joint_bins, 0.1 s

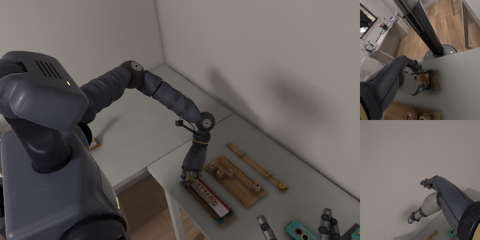R joints -22 35 38 142 -100 32 -117, 418 -276 1305, 50 87 3, 85 -50 20, 96, tips 15 -12 123, 21 106 124, 4 106 125, -13 107 122, -28 104 102. L joints 76 41 -118 79 -53 68 56, 411 229 872, -4 -2 -100, 81 58 -4, 30, tips 15 -25 124, 24 -70 126, 6 -70 126, -10 -40 61, -21 -39 55. Torso joints 830. Camera 145 -516 1878, 24 70 -67, 90 -42 -12

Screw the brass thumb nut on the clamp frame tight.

128 128 128 128 127 128 128 255 128 128 128 128 128 128 128 128 128 128 128 128 128 128 128 125 142 130 140 133 101 153 82 128 128 128 128 128 128 128 128 128 128 128 128 128 128 128 128
